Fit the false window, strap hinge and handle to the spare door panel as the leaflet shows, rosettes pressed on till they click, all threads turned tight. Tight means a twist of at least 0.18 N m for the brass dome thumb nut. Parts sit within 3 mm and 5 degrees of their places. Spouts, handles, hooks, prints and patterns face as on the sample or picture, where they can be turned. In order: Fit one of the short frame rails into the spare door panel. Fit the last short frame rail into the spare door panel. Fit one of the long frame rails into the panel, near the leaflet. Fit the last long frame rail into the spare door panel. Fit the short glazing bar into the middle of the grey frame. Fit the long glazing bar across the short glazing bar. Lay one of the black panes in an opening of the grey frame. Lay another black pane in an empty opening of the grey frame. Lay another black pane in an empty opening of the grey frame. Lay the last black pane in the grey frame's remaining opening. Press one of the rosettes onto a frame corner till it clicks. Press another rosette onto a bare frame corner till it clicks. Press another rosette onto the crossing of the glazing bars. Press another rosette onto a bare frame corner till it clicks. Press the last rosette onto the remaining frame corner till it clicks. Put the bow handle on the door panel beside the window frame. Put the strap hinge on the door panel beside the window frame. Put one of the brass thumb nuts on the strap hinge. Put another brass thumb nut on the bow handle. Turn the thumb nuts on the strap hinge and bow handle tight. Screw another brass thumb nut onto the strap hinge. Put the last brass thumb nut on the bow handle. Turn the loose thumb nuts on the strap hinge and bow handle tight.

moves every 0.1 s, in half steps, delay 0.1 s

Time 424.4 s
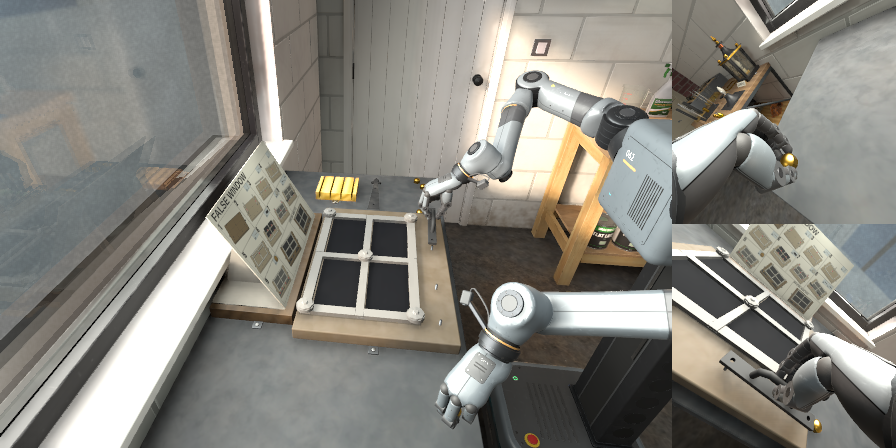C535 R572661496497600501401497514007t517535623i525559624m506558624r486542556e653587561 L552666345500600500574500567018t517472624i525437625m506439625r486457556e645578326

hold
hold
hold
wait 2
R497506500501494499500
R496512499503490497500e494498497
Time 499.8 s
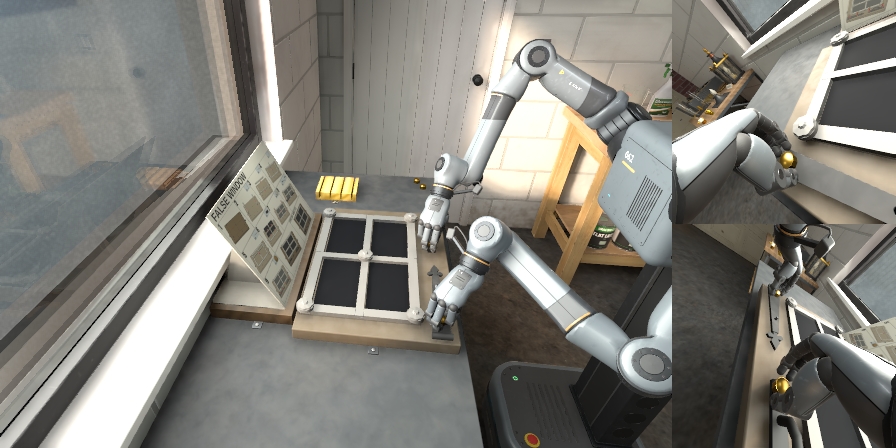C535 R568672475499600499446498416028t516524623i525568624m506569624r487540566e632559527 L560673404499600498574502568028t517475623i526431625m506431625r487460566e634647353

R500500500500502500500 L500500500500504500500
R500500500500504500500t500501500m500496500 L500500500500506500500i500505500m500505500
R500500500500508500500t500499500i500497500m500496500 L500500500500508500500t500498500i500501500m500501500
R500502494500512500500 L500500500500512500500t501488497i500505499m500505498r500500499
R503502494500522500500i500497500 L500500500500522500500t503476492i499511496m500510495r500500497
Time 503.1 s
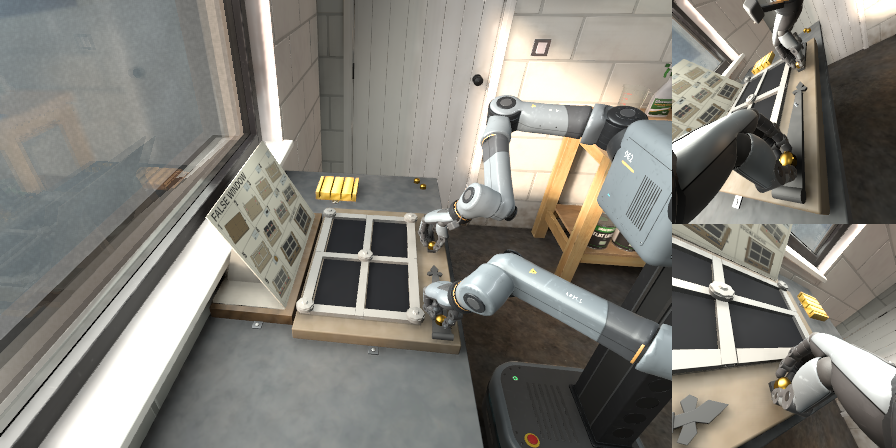C535 R567672475499600501436499577017t517530623i525562624m506565625r486543556e624597533 L560673404499600502542502409018t516471624i525435625m506438624r486457557e641618328

R504500501500438500500t499498500i500501500m500502500 L504498501499438501500t501501500i500498500m500498500e528518490
R504500501499416501500t499498500i500502500m500502500e540476557 L504498501500418500500t501502500i500498500m500499500
R504500501499404499500t499497500i500503500m500503500 L501500501500406500500t501504500i500497500m500498499
R503500503499396499500t500497500e556476564 L500500503500400500500t500503500m500499499
R503502503499392501500t500498500m500502499r500499503 L499500501501396501500
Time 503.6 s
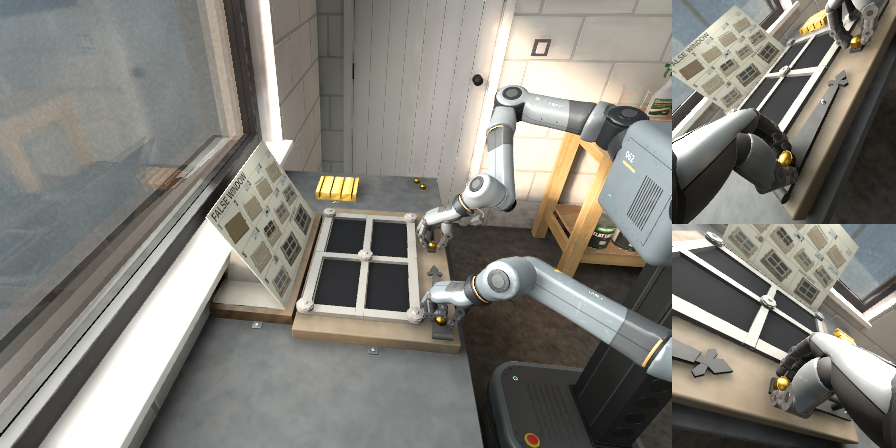C535 R568672475499600501402499518024t517527623i525566624m506569626r486543556e635591547 L561673404499600500591501458026t517474624i525431625m506433624r486457557e645628329

R504500501499392501500i500501500r500498506e540466533 L499500501500394503500
R503500503499406499500t500499500i500502500m500500499r500497507 L499498501499406501500m500499500r500502504
R501498501497426500500r500499506 L500498500499426501500r500503506
R501500499497438500500r500500504 L500500500499438501500r500502507
R501500499499444499500r500500503 L500500500499444499500m500499501r500501506
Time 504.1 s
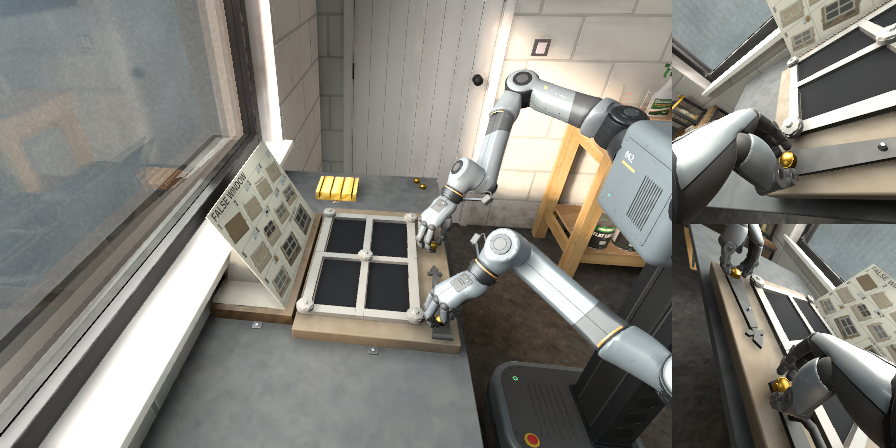C535 R569673475499600500421499438027t517525623i525568624m506570624r487540564e639580549 L561673404498600500592502539027t517475624i526431625m506432624r487459561e638643344

R500498500500456500500r500500502 L500500500499458499500r500500504
R493496505502472504500 L500500500500470500500
R496496504500480503500 L501500499500476500500r500500501
R503498503499488499500t499501500 Lr500500501
Rt499502500
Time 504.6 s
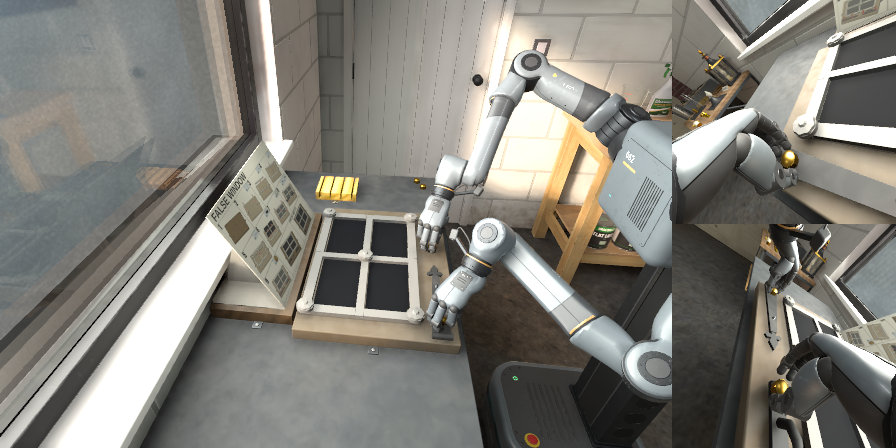C535 R568672475498600499446498416030t518523623i525569624m506570624r487540566e636572543 L561673404499600499574501567028t517475624i526431625m506431625r487460566e634647352

hold
L500500497500500500500
L500500497
hold
L499500501
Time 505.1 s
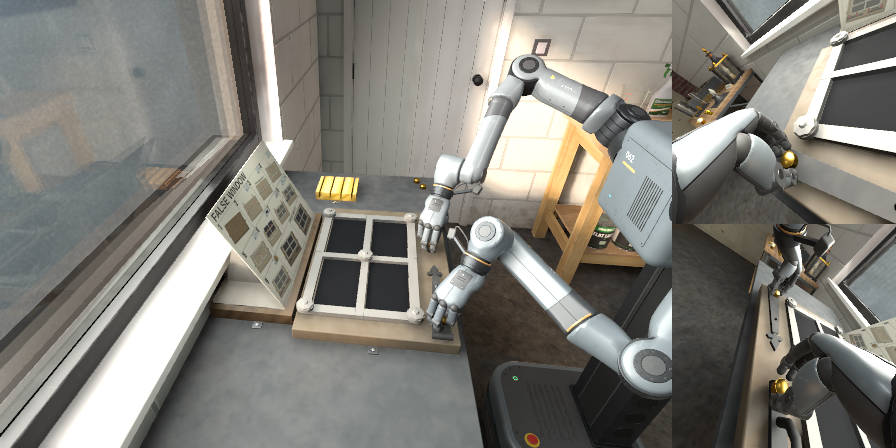C535 R568672475499600499446498416029t516524624i525569624m506570624r487540566e636572543 L560673404499600499574502567028t517475624i526431625m506431625r487460567e634646352

R501500501 L497502500
R501500501
hold
hold
Rt500503500i500499500m500497500 Lt500497500i500503500m500504500
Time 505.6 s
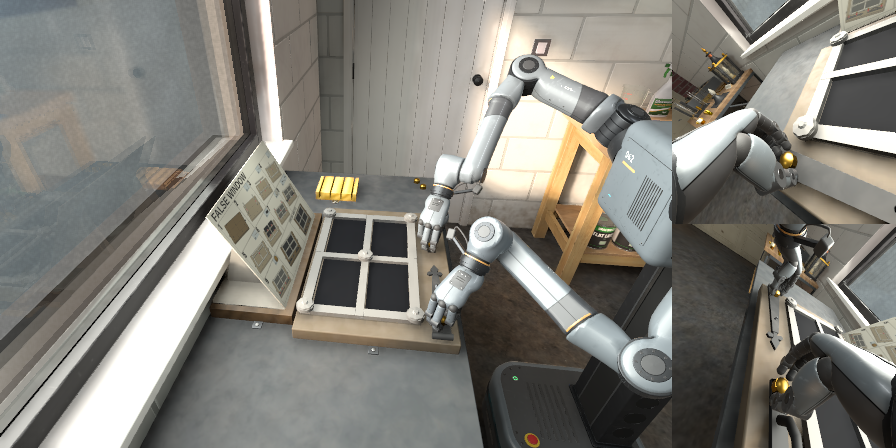C535 R568672476499600499446498416028t517524623i525569624m506570624r487540566e636572543 L560673404499600499574502567028t517475624i526431625m506431625r487460567e633646352

R500500500500504500500t500505500i500497500m500495500 L500500500500504500500t500495500i500505500m500506500
R500500500501506501500 L500500500500506500500i500505500m500506500
R501500496500508500500t500501500i500497500m500495500e497484489 L501498499500510500500t500496500i499505500m500504500
R503500494499514499500t500499500i500497501m500496500e510530528 L501500499500516500500t501494498i500503499m500503498
R501500499500520500500i500497501e520556547 L500500500500520500500t502482494i499508497m500508496r500500497
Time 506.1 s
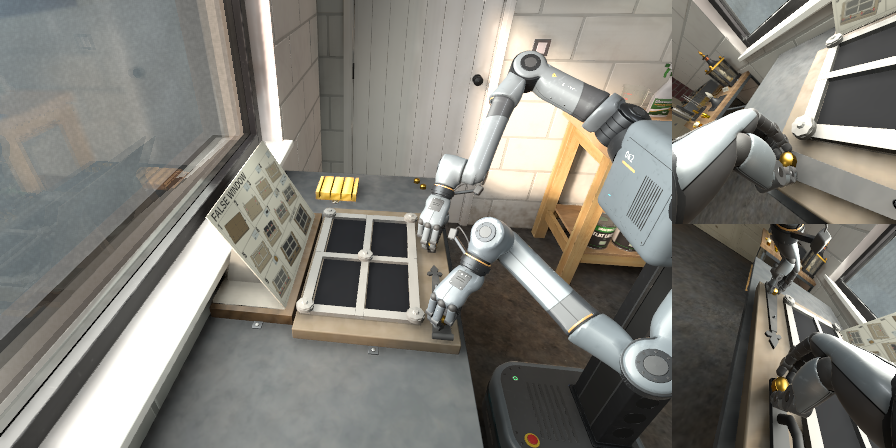C535 R568672475499600499442499419022t516526624i525565624m506564625r487540566e637572544 L560673404499600499578502562020t517472624i525436625m506436625r487460567e635645350

R500500503500530500500t501504499i500501500m500499500 L500500500500530500500t503471489i499513495m500513494
R500502500500548500500t502517496i500495498m500493497r500500498 L500498500500548500500t502474491i499512496m500512495r500500497
R499500501500564500500t503528491i499489496m500487494r500500497 L500498497500562500500t501479493i499510497m500511496r500500497e528464445
R499498501500572500500t504532487i499486495m500484492 L500498497500572500500t502475491i499512496m500512495r500500497
R497500500500586500500t503529488m500483492r500500497 L500500497500586500500t502473489i499513495m500513494r500500497
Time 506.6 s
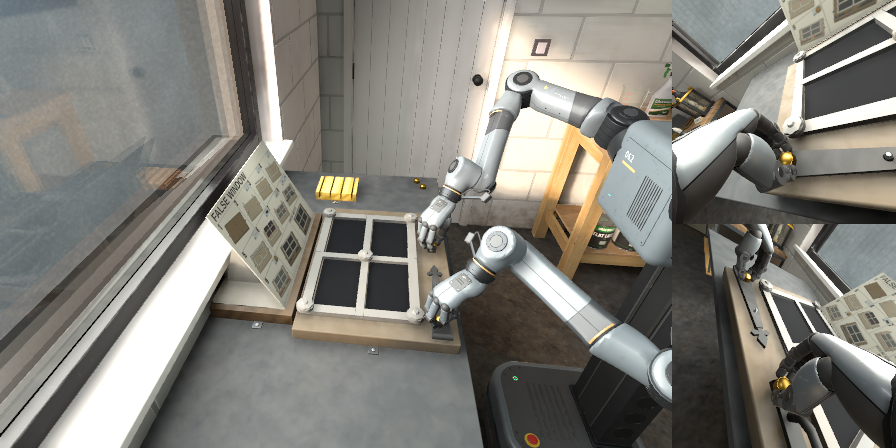C535 R569672476499600500413500451015t517531623i525562624m506564625r487540564e641589553 L560673405499600499597501524017t518470623i525437624m506437624r487460562e641638338

R496500502501600501500t503527489m500482492r500500497 L501500499501600501500i499513496r500500497
R497498503501606501500t502525490i499489496m500483493e455530457 L501500499501604501500t501475490i499512496e524464468
R497500503500604500500t502524491i499490497m500485494r500500497 L499498499500602500500t501476491r500499497e501422463
R499500504501596499500t501521492i499491497m500487494 L499500499500598500500t501477492m500512495
R502498504501588499500t501518494i499493498m500488495r500501497 L499500499501588499500t502478492i499511496
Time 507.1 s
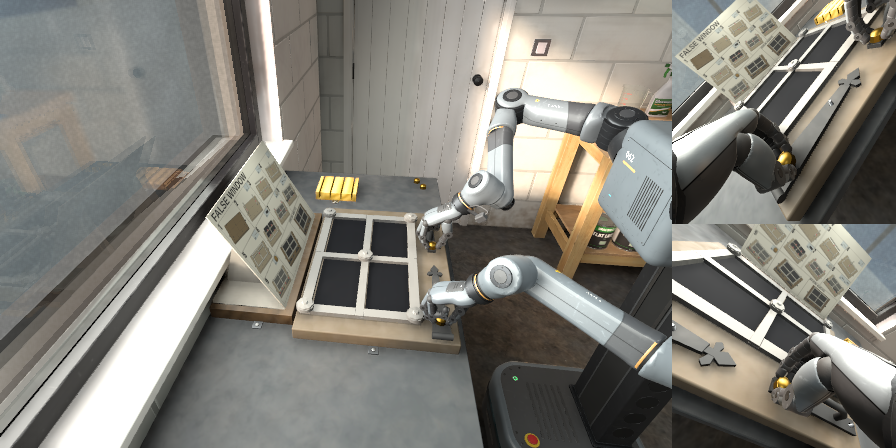C535 R568672476499600500409499542015t517531623i525561624m506564625r487540560e630599542 L560673404499600500577501436016t517469623i525436624m506437624r487459558e644620327

R502500504503570500500t501516495i500494498m500489496e466516448 L500498500503570500500i499511497r500499499
R503500503503548500500t501515496r500501498 L500498500501548501500t502479493i499510497m500511495
R504498504501526499500t500514495i500495498r500501499 L500498500500526500500r500499499
Rt500514496r500501499
R504500501r500501499 L501498501500502500500t501480494
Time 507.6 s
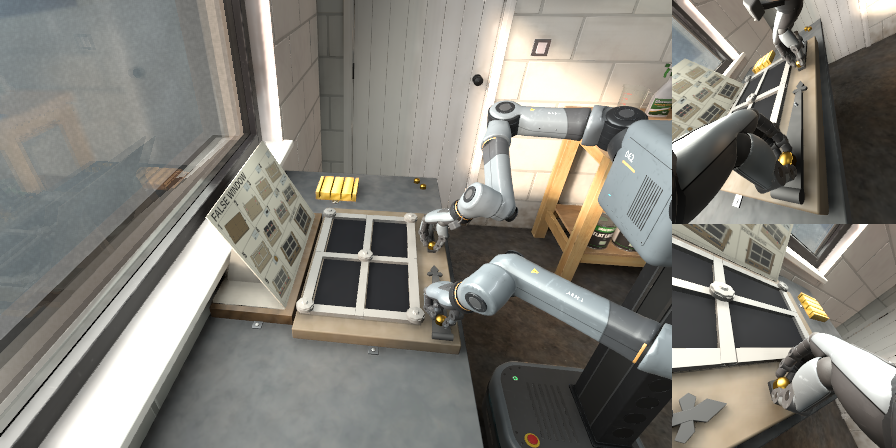C535 R568672476499600501439499579016t517531623i525562624m506564625r487542557e625602533 L560673404499600501539502408016t517470623i525437624m506437624r486458557e640618328

Rt500517495i500493498m500487495 Li499510497m500510496
Rt500515495i500494498m500489495 Lt501483495i499508498m500509497
Rt500506498i500497499m500495498 L500498500500498500500t500493498i500503499m500504499
R503500503500496500500t500499500i500501500m500501500 L500498500500496500500t500500499i500499500m500500499
R503500503500482500500t500499500i500501500 L501498501500484500500t500501500i500499500m500499500
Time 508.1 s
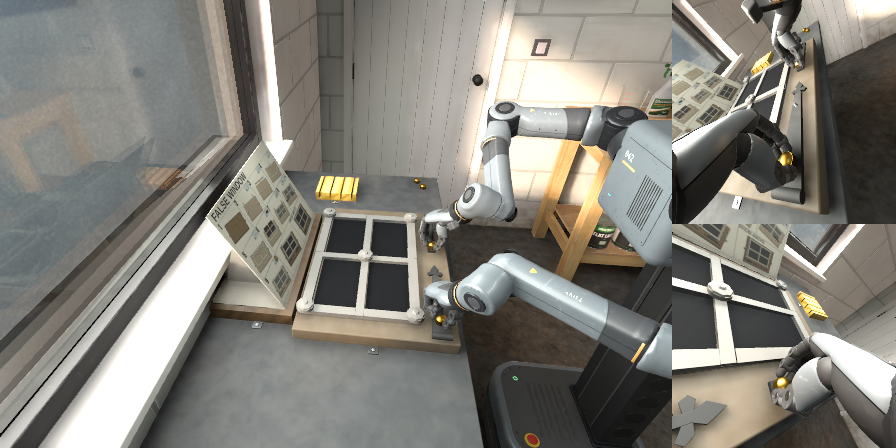C535 R568672476499600502438498579018t517530623i525563624m506565625r486543556e625602533 L560673404499600501540502408019t517471623i525436624m506436625r486458556e640618328

R504500501500466500500t500498500i500502500m500502500 L501500501500466500500t500501500i500498500m500498500
R504500501500442500500t499498500i500502500m500502500 L501500501500444500500t500502500i500498500m500498500e525516490
R503500503499422499500t499497500i500503500m500504500e536472556 L503500500500426500500t500503500i500496500m500497500
R503500503499410499500t499497500i500503500 L501500501500412500500
R501500501500402500500t500498500i500502500m500503500r500499502 L500500503500402500500
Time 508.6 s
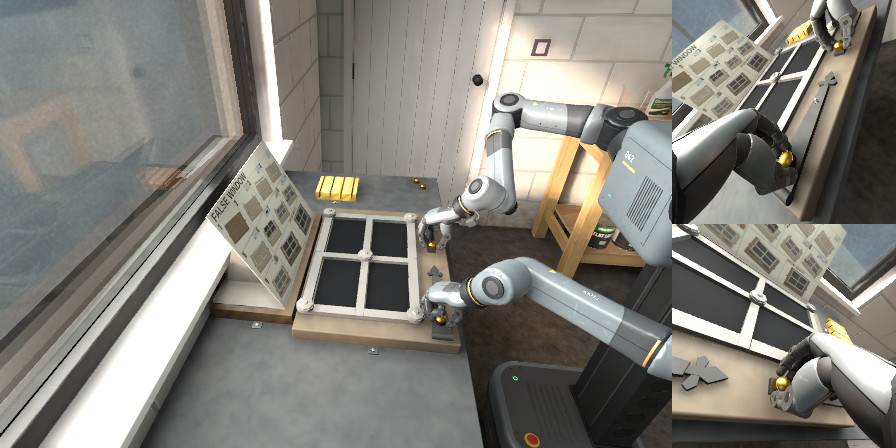C535 R568672476499600501405499532025t517526623i525567624m506569625r486543556e632597545 L560673404499600500583501444025t517475623i525432625m506434624r486458556e645623327

R501500501499394501500r500499505e554472554 L499500501500396500500i500501500m500498500
R501500501497392500500i500501500m500500499r500498506 L497502500499394501500i500501500m500498500r500501502
R501498501497402500500r500498506 L499500501499404501500r500501505
R501498501499420501500r500499505e510454504 L500500503499422501500i500499500r500501505
R501498499499434501500r500500504 L500500500500436500500r500501505
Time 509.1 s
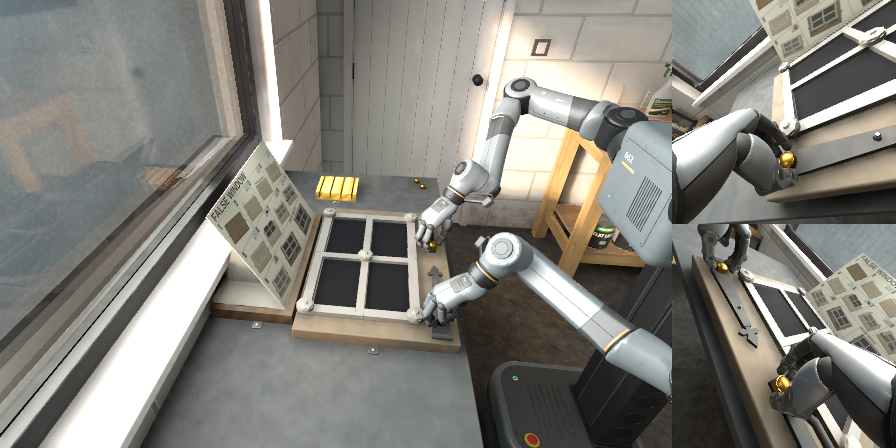C535 R569673476499600500416499446027t517525623i525568624m506569624r487540564e641588553 L560673405498600500595502531027t517475623i525432625m506431625r487459560e639639340

R500498497499440499500e478422462 L500500500499440499500r500501505
R499498501500450500500 L500502500499450499500r500501505
R495496503500462503500 L500502500499462499500
R500498500499476501500 L501502501499476499500
hold
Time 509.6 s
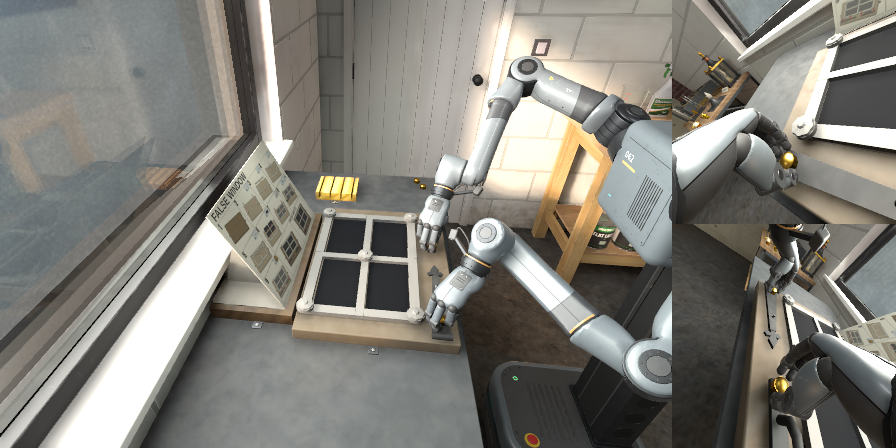C535 R568672476498600499446498416028t517524623i525569624m506569624r487540566e637574545 L560673404499600499574502567028t517475623i526431625m506431625r487460566e633645351

hold
hold
L500500497
hold
hold
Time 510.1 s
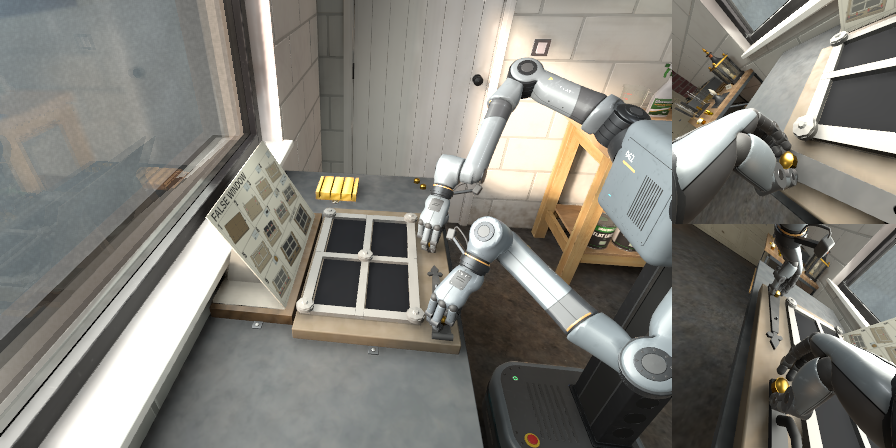C535 R568672476498600499446498416028t517525623i525569624m506569624r487540566e637575545 L560673404499600498574502567028t517475623i526431625m506431625r487460566e633645352

R500500500 L500500500
hold
hold
R501500499500502500500t500504500i500498500m500496500 Lt500497500i500504500m500504500
R500500500500504500500t500505500i500497500m500495500 L500500500500504500500t500496500i500505500m500505500
R500500500500506500500t499500500 L500500500500506500500t500496500m500505500
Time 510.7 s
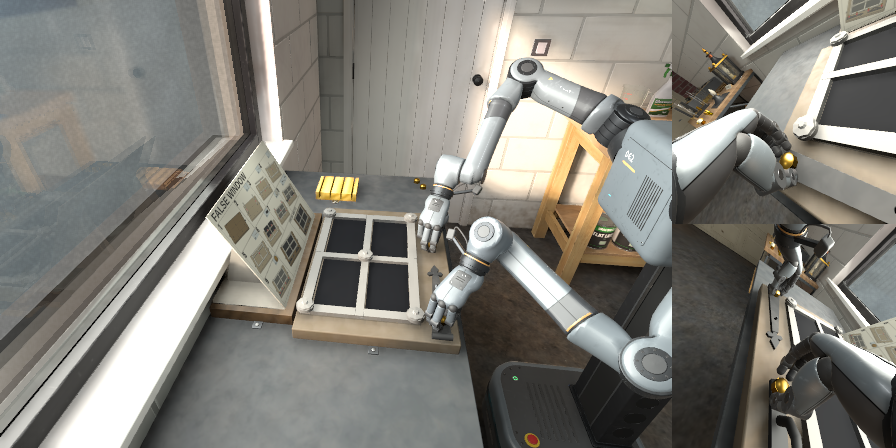C535 R568672476498600499446498416026t517526624i525568624m506567624r487540566e637574545 L560673404499600498574502567025t517474623i525433625m506433625r487460566e633645351

R500500500500510500500t500499500i500497501m500495500e500490494 L501500499500510500500t500499500i500505500m500504500
R500500497501518499500i500497501e504500504 L501500499500518500500t501492498i500504499m500503498r500500499
R503500497500526497500i500496500 L500500500500528500500t502480494i499510497m500508496r500500497
R504502498499542499500t501509498m500498499 L500500500500544500500t503469488i499515494m500512494
R503500500500558500500t502521494i500493497m500493496r500500497 L500498500500558500500t503470488r500500497
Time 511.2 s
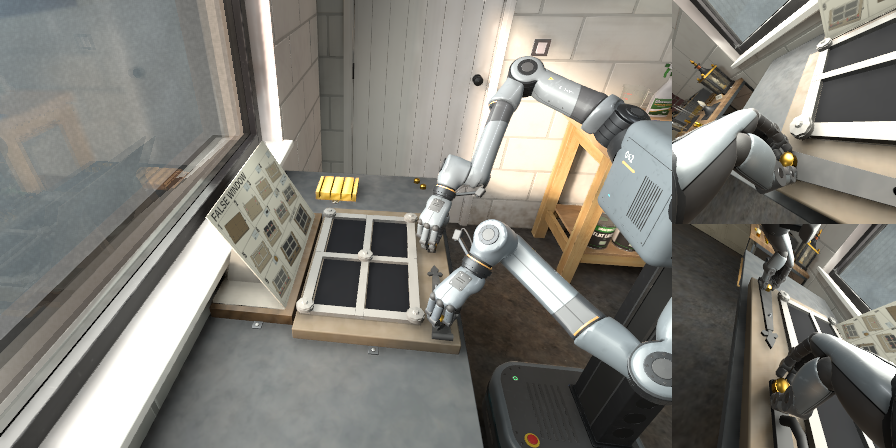C535 R568672475500600500431500427021t517525624i525563625m506562625r487540566e639579549 L560673404499600499586502552017t517471623i525436625m506439623r487460565e636643345

R499500501501566501500t503530489i499489495m500487493 L500498497500564500500t503469488i499516494m500513495r500500497
R496500502501578501500t503529489i499487495m500483492r500500497e496550504 L500498497501576501500t503470488r500500497
R496498502500594500500t503529488m500482492r500500497 L500500497500594500500t503472489m500512495r500500497e536438436
R496498502499604501500r500500497 L500500497500604500500t503474490i499515495m500511495r500500497
R497500503501604501500t503527489m500483492r500500497e451526450 L500500497500604500500t502477492i499513496m500510496e517458472
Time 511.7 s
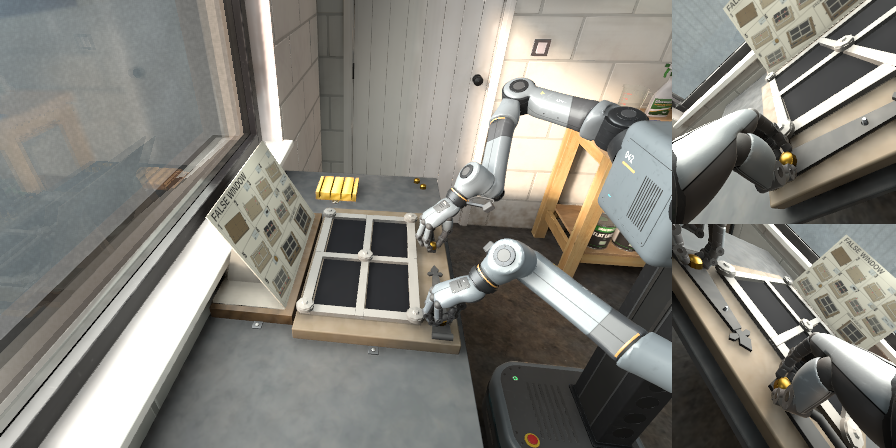C535 R568672475499600500400499494015t517531623i525561624m506563624r487540562e636593549 L560673404499600499598501479015t517469623i525436624m506439624r487460560e645629330

R500498503503600500500t502526490i499489496m500484493r500500497 L500500497500600500500t502480493i499512496m500509496r500499498e496430475
R500498503501592499500t502523492i499490497m500485494 L500500497501592499500t501481494m500508497
R502500504501580499500t502521493i499491497m500486494r500501498e460518443 L500500497500580500500t501483495i499511497r500499499
R503498503503560500500t502519494i499492497m500487494r500501498e470502452 L501500499501560501500m500507497r500499499
R504498501503538500500t501517495i499493498m500488495 L501498499503538500500r500499499
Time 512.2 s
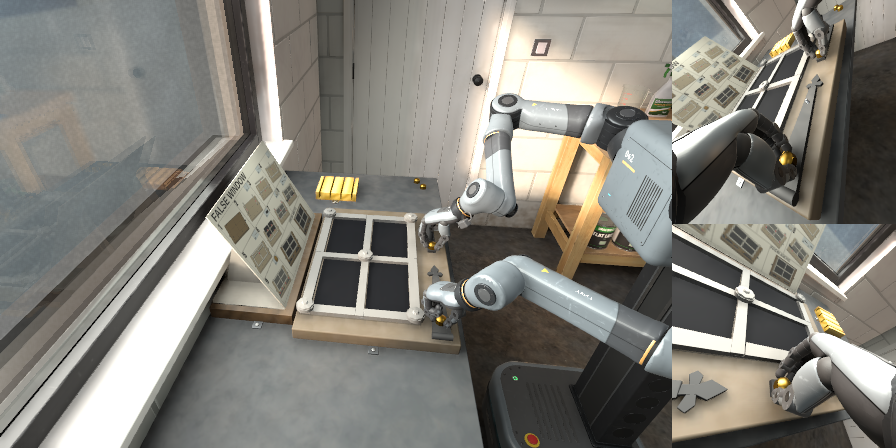C535 R568672476499600501430499571015t518531623i525561624m506563624r487541558e625598534 L560673404499600501549501413016t517470623i525436625m506439624r487459558e641617328

Rt500516495i500494498r500501499 L501500499500518500500r500499499
R504500501500504500500t500515495
Rm500489495r500501499
Rt500516495i499493497m500488495
Rt500510497i500496498m500493497 Lt500490497i500507498m500504498
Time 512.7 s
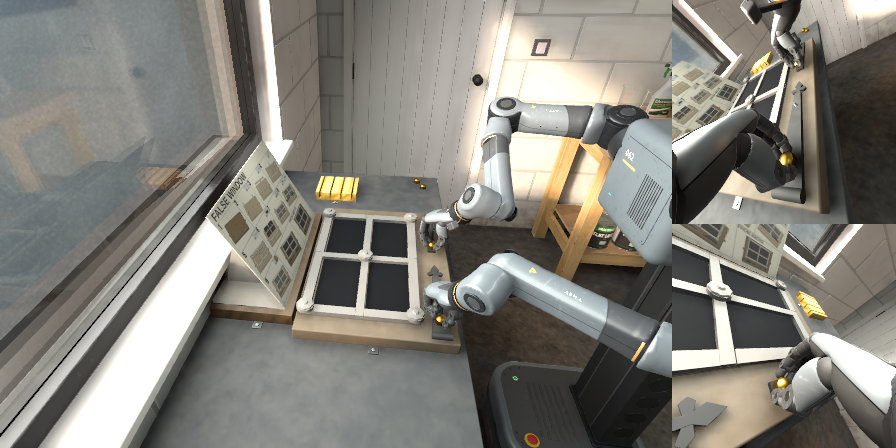C535 R567672476499600502440498580016t518530623i525562624m506563625r486543556e624598532 L560673404499600501538502408016t517470623i525436625m506439624r486458557e640617329

R504498501500496497500t500502500i500499500m500499500 L503500500500498500500t500498500i500501500m500501500
R504498501500488497500t500499500i500501500m500501500r500500501 L501500501500490500500t500501500i500499500m500499500
R504500501500474500500t500498500i500501500m500501500 L501500501500476500500t500501500i500499500m500499500
R504500501499454501500t500498500i500502500m500502500 L501500499500456500500t500502500i500498500m500498500e521510489
R504500501500432500500t499498500i500502500m500502500e530472548 L501502499500434500500t500502500i500498500m500498500
R501498501500416500500t499497500i500503500m500503500 L501500501500418500500t501504500i500497500m500496500e528536496
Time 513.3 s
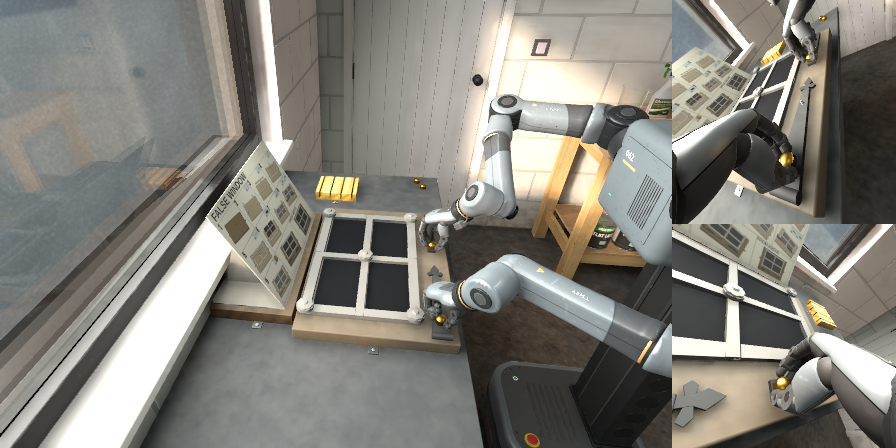C535 R568672476499600502421498561021t518528623i525565624m506566625r486543557e628595539 L560673404499600501561501421021t516472623i525433625m506436624r486458557e643619327

R500500500499406499500 L503500503501406501500t501504500i500496500m500497500
R503502500499398499500i500502500r500499503 L500500503501398501500t500502500i500497500
R503500503497396500500i500502500r500499505e549474547 L497500503500396500500i500499500
R501500501497394500500r500499505 L497500503499396501500i500501500m500499500r500501504
R500500500497412500500r500499505 L499498501499412501500r500501505
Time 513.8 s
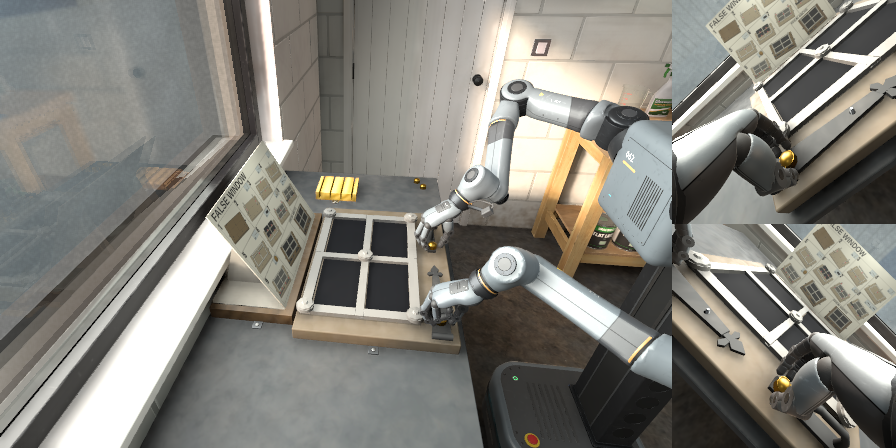C535 R568672476499600501404499474027t517525623i525568624m506569625r487542561e640588551 L560673404499600500600501500028t517475623i526429625m506433624r486458557e642636336

R500498500497432500500r500499505e501452490 L500500500499432501500m500499500r500501505
R500498500499440501500 L500500500499440499500m500499500r500501506
R501498499500446500500 L500500500499446499500r500501505
R500498500500462500500e469412427 L501500501499460499500
R493496505500474503500 L500500500500472500500r500500502
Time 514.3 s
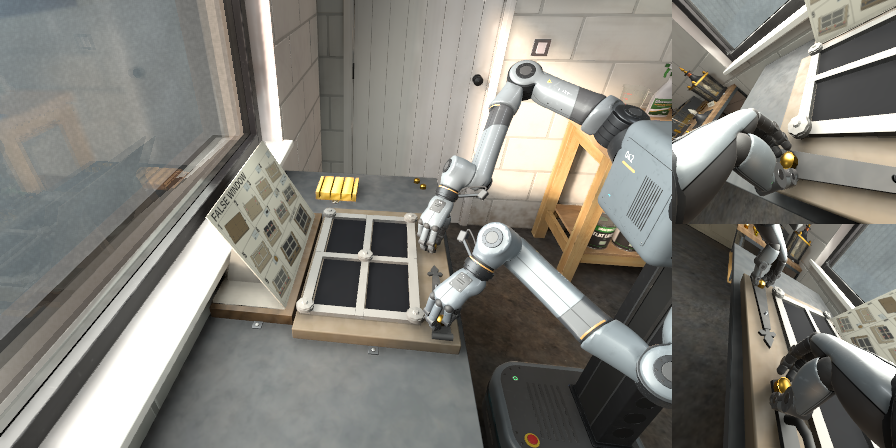C535 R569672475499600499437499423027t517525623i526569624m506569625r487540566e636569541 L560673404499600499582502558028t517475623i526430625m506431624r487460565e635645349

R499498501500480500500 L500500500500480500500
R506500500499488499500e504526520 L499500501497488500500
R503500503500496500500
L500500500500500500500
hold
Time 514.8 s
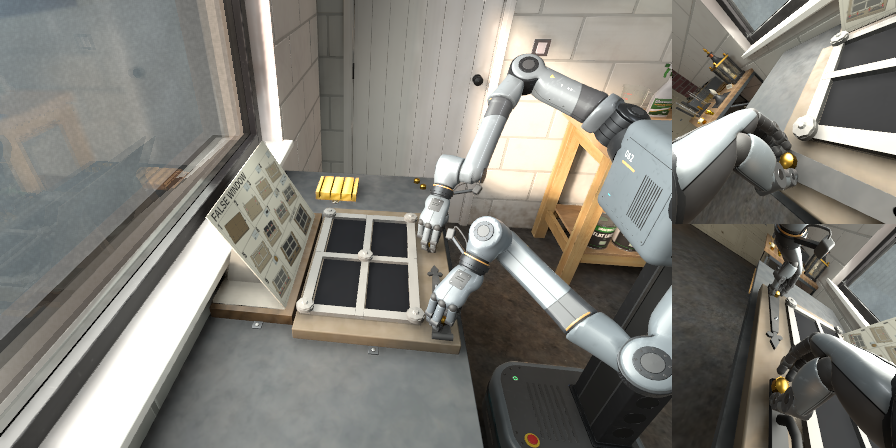C535 R568672476498600499446498416028t517524623i526569624m506569625r487540566e636571542 L560673405499600498573502568028t517475623i526430625m506431624r487460567e633646352

hold
hold
hold
hold
L500500500
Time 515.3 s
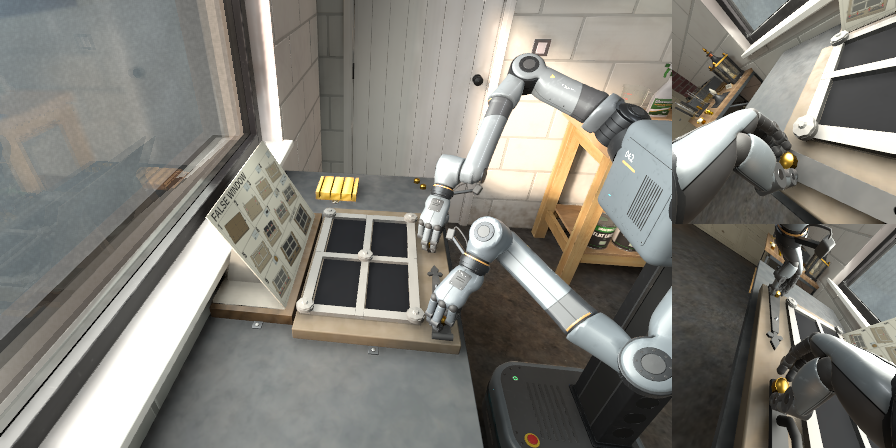C535 R568672476498600499446498416028t517525623i526569624m506569625r487540566e636571542 L560673404499600498574502568028t517475623i526430625m506431624r487460567e633646352

hold
hold
R499500501500502500500m500498499 L501500501500502500500i500503499
R499500501500504500500t500504500i500497500m500494499 L501500501500504500500t500496500i499507499m500504500
R500500500500506500500 L500500500500506500500
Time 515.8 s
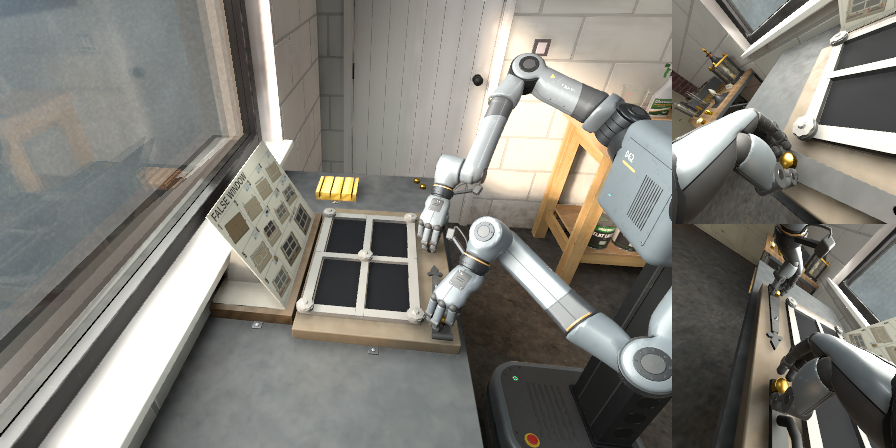C535 R568672476498600499445498416027t517525623i526569624m506568625r487540566e636570542 L560673405499600498574502567027t517475623i525432625m506431624r487460567e634646352

R501500496501508499500t500504500i500497500e498488490 L501500499500510500500t500496500m500504500
R503502494500514497500t500499500i500496500m500498500e510528525 L501500499500516500500t500501500i500499500m500504500e505488480
R501500499500520500500e520552547 L500500500500520500500t501489497i500505498m500504498r500500499
R500500500499528501500i500496501m500501501 L500500500500528500500t502477493i499511497m500509496r500500497
R500502500500546500500t501511498i500498499m500496499r500500499 L500500500500546500500t503468487i499516495m500512494
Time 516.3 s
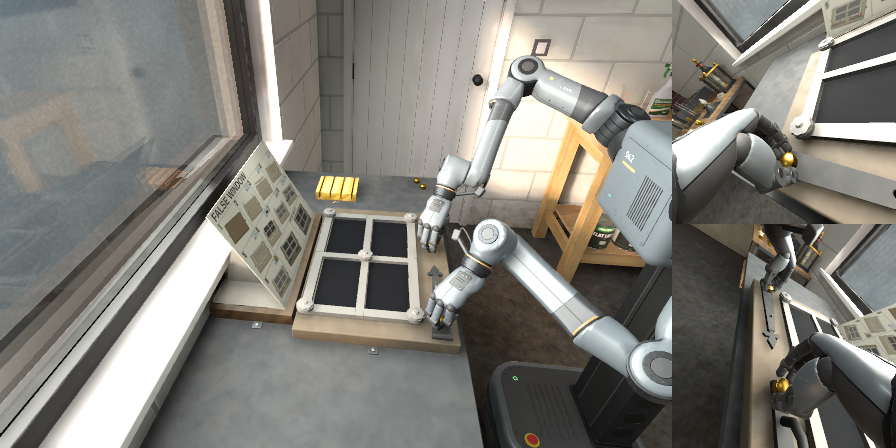C535 R568672476499600500434499424022t516525624i525563624m506563624r487540566e638578548 L560673405499600498583502556018t517471623i525436624m506438623r487460566e635643347

R500500500500562500500t502523494i499493497m500490496r500500497 L500500500500562500500t503471488r500500497
R499500501499574501500t504533488i499488495m500485493 L500500497500574500500t504470488i499518494m500513495r500500497e536456439
R496500502499590501500i499488495m500483492r500500497 L500500497501588501500r500500497
R496498502500602500500t503529488i499487495m500482491r500500497 L499500499500600500500t504472489m500512495r500500497
R496498502503606500500t503527489i499488496m500482492e452526454 L501502499500606500500t504474490i499516495m500511495r500500497
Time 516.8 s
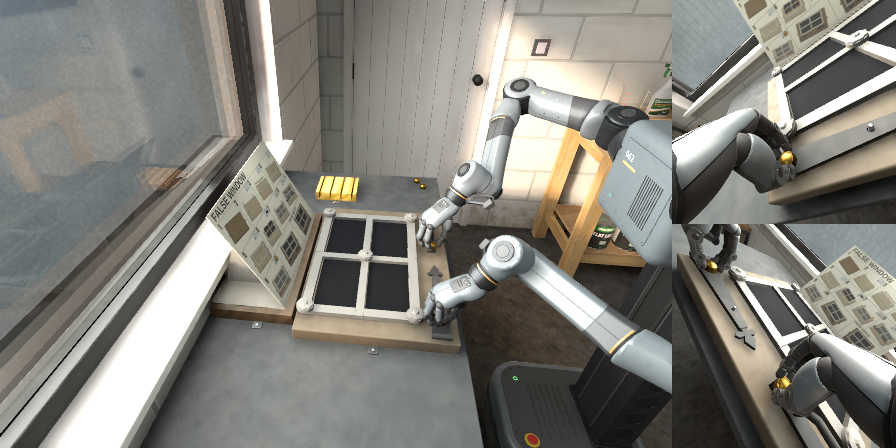C535 R568673476499600500401499484015t517531623i525561623m506563625r487541563e638594551 L560673404498600499599502490015t516469623i525436624m506439624r487459561e645631331

R497498503503602500500t502525490m500483492r500500497 L501502499501604499500t503477492i499514496m500509496
R499498504501596501500t502523492i499490497m500485494r500500497 L500502500501596499500t503480493i499513496m500508496r500499497
R502500504501588499500t501520493i499491497m500487495e456514439 L500502500500588500500t503482494i499512496m500507497
R502498504501570499500t501518494i499493498m500488495r500501498e465502447 L500500500500570500500t502486496i499510497m500505498
R503500503503548500500t501516495m500489496r500501498 L501500501501548499500t502485496i499511497r500499499
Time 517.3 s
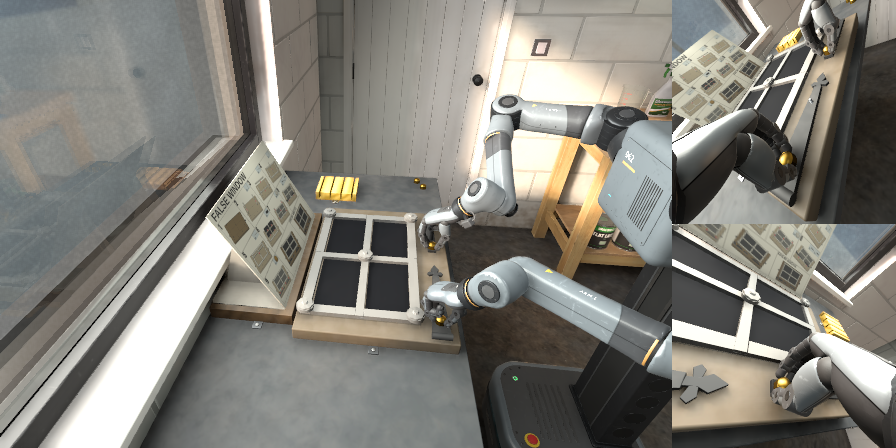C535 R568672476499600501426499568015t517531623i525561624m506564625r487541559e625599535 L560673404498600501553501416016t517470623i525436625m506439623r487459557e641617327

R506500503501526499500t501514495i500494498 L501500501501528499500t501482494i499512496m500506497
Rt500514496m500488495r500501499 Lt501481493r500499499
R504500501t500513496 L503500500t501480493i499513496m500507497
Rt500516495m500487494r500501499 Lt502478492m500508497
R504498501500500500500t500517495i499493498 Lt502476491i499515495
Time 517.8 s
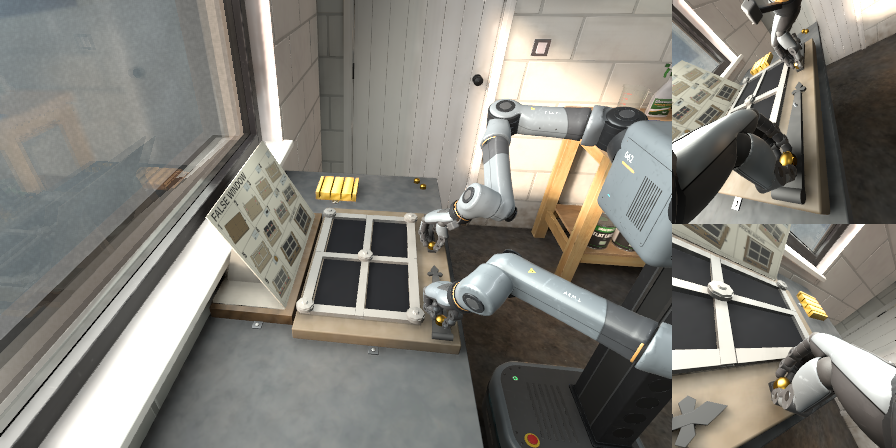C535 R567672476499600501439499579016t517530623i525562624m506564625r487542557e624600532 L560673404499600502538502408016t517470623i525436625m506439623r486457556e639618328

Rt501518494i499492497m500486494
Rt500511497i500495499m500492497 Lt501485496i499509498m500505498
R504500501501496499500t500502500i500499500m500498500 L501500501500498500500t500498500i500502500m500501500
R504500501501488499500t500499500i500501500m500501500 L501500501500490500500t500501500i500499500m500499500
R504500501499474499500t500499500i500502500m500501500e508484518 L503500500499474501500t500501500i500498500m500498500
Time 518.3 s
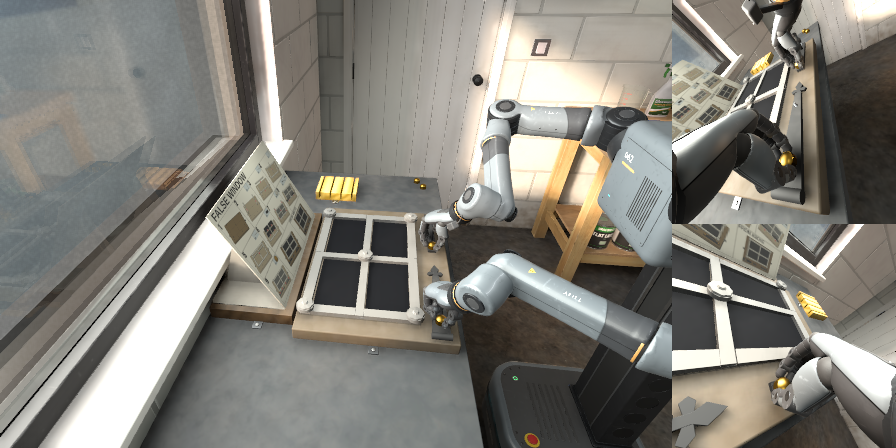C535 R568672476499600502438498579018t517529623i525562624m506564625r486543556e624600533 L560673404499600502540502408018t516471623i525436625m506438624r486457556e640617328

R504500501499452499500t500498499m500502499 L503502500499456501500t501501500i500498500m500498500
R504500501500422500500t499497500i500502500m500503500 L503502500500436500500t501502500i500497500m500498500
R501500501499402501500t499497500i500503500m500504500e549474565 L501502501500420500500t501503500m500498500
R501500501497394500500 L502500504501414501500m500498499
R501500501499394499500t500499500r500499503e553472555 L500500503501414501500i500498500
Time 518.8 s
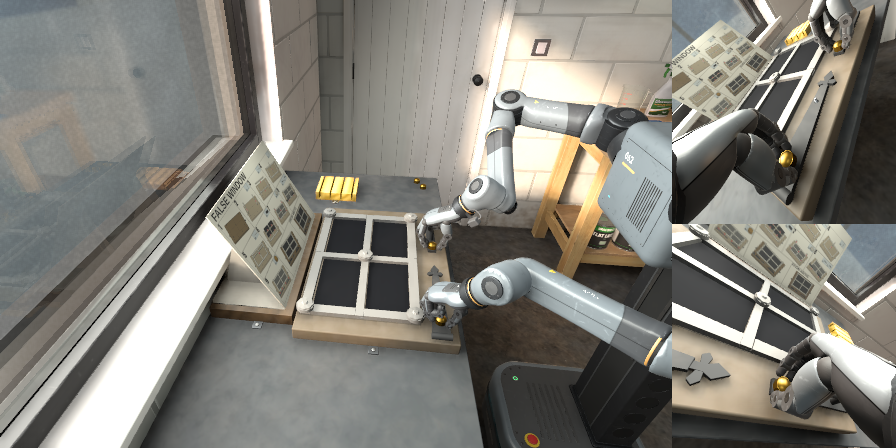C535 R568672476499600501403498525025t517526623i525566624m506569625r486543556e634594547 L560673404499600500582501443024t517474623i525432625m506434624r486457556e645621327

R501502501500394500500t500499500i500501500r500498506 L497500500500414500500i500499500
R501500501499402501500i500501500m500500499r500497507e531462525 L497500500499426501500m500499500r500500501
R501500501497420500500i500501500r500499506 L499500501499450501500m500499501r500501505e487544529
R500498500497436500500i500501500r500500505 L500498500499472501500m500498501
R501498499497442500500 L501500499500480500500r500501505
